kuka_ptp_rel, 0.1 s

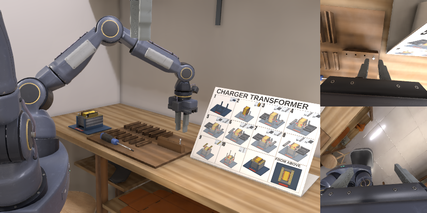R joints -93 14 -99 69 -6 111 -9, 346 -280 481, 0 0 -100, 0 -100 0, 110. L joints -4 48 -10 68 -14 63 39, 593 245 109, 0 0 -100, 58 -81 0, 24. Torso joints 526. Base. Camera 260 -889 493, 20 95 -25, 98 -20 3

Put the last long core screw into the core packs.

R: PTP_REL {A1 -0.09, A2 -0.02, A3 -0.09, A4 0.03, A5 -0.01, A6 -0.01, A7 -0.01}
L: PTP_REL {A1 0.92, A2 0.76, A3 1.10, A4 0.31, A5 -1.04, A6 -1.06, A7 0.64}
